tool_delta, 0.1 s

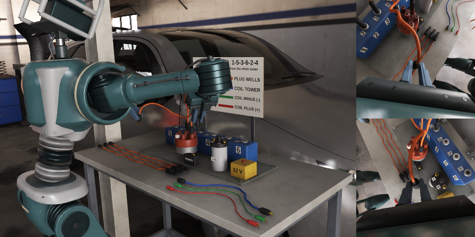R 57 285 1270, -19 86 48, 91 -4 42, 19. L -189 310 1468, 48 86 -19, -44 5 -90, 16. Base. Camera 1330, -1 22 98, 100 5 0

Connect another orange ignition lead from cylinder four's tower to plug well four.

R516550489500521505481 L556505506503520489484 B500500500
